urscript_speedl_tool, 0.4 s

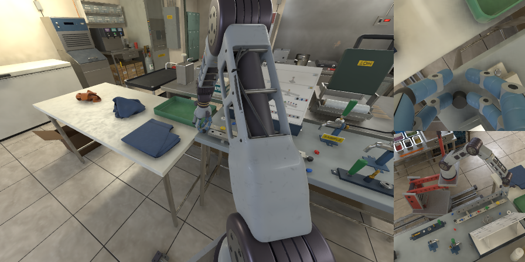R 30 484 679, -2 100 6, 86 -1 51, 15, tips 18 -15 147, 18 16 147, -18 17 147, -18 -17 147. Base. Head -31 37. Camera 1388, 0 60 80, 100 0 0

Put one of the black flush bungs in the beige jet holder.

speedl(in_tool([0.000, 0.001, 0.003, 0.00, 0.00, 0.01]), a=5)
rq_move(202)
set_thumb([0.000, -0.018, 0.000])
set_index([0.000, 0.018, -0.001])
set_middle([0.000, 0.018, 0.001])
set_ring([0.000, -0.016, 0.001])
set_base([0.000, 0.000, 0.000])
set_head([0.00, 0.00])
